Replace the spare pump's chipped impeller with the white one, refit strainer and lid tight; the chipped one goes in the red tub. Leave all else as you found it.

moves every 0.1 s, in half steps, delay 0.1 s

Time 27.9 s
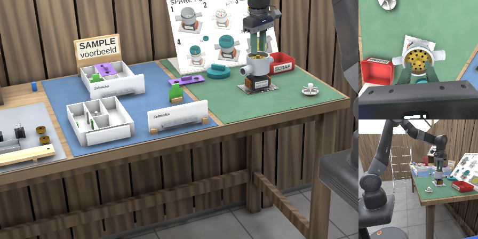C526 R562675742500600500423500436030e604583667

hold
R500510500
R500522500
R500528500
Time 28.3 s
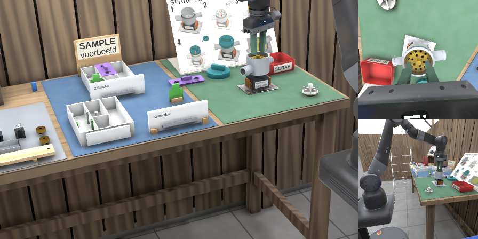C526 R561678743500600500423500436030e603584667

R503526499
R503516499
hold
R501498498500500500500
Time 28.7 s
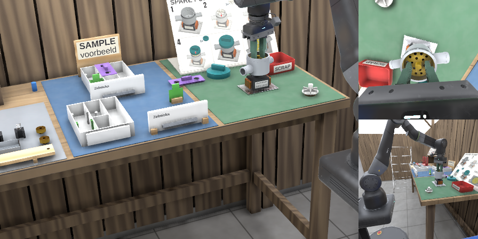C526 R561682743500600500423500436030e602585669

hold
R501498498500500500470
hold
hold
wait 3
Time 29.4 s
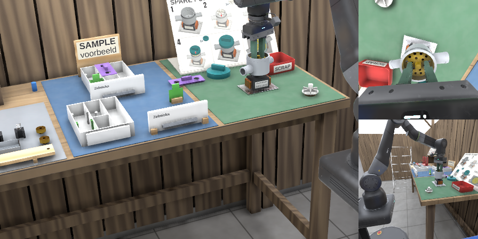C526 R561682743500600500423500436013e602585669

R503498499
R503490499
R503480499
R503468499
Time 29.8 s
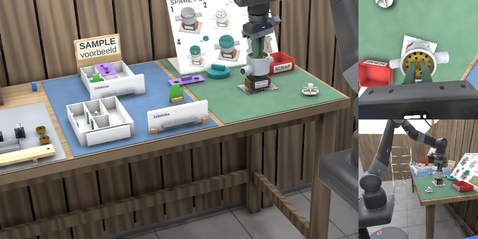C526 R561680743500600500423500436012e602584668

R501460498
R501456498
R501458496
R508464480500498500500
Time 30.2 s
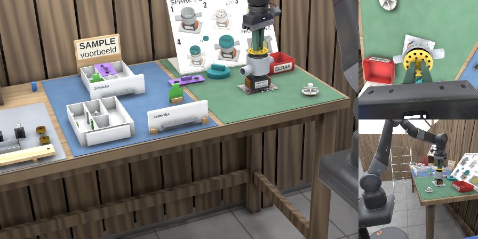C526 R561671743500600500423500436012e604583666

R517470459
R529476427500496500500
R537488403500494500500
R537508401500494500500
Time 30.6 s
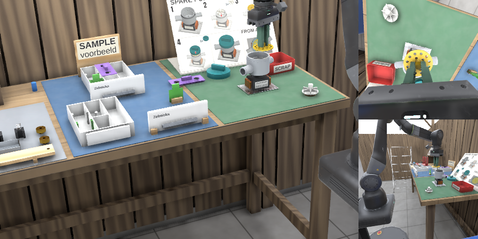C526 R567667728500600501425500434012e613577654

R532530411498494499500
R527564429498494499500
R520594443498494499500
R514614462500494500500
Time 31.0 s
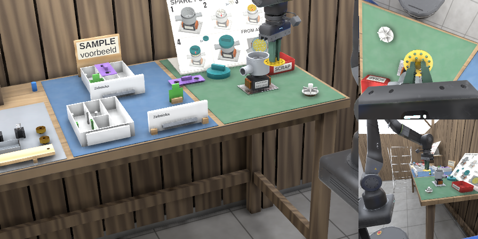C526 R573680712500600500428500430012e617574646

R509620478500494500500
R506606487500494500500
R504584493
R501554496
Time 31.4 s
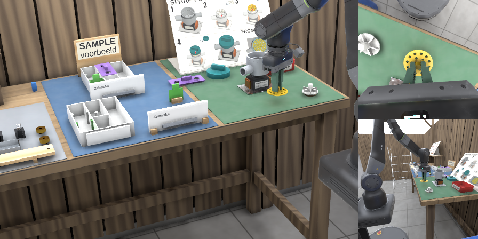C526 R574703709500600500431500428012e608578654

R501530498
R502516501
R502512501
R503508499
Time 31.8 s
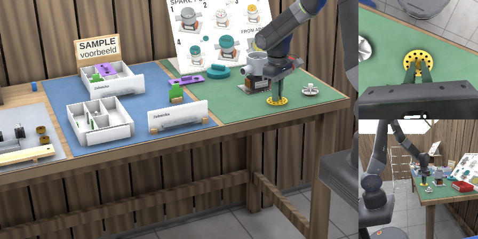C526 R574708709500600500431500428012e605579657

hold
hold
R501500498500498500516
hold
R502500501500500500500
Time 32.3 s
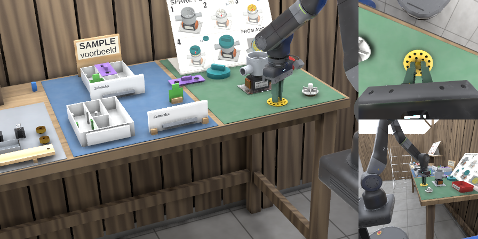C526 R574708709500600500432500427012e605579657

R502500501
hold
hold
R501496498
R501492498
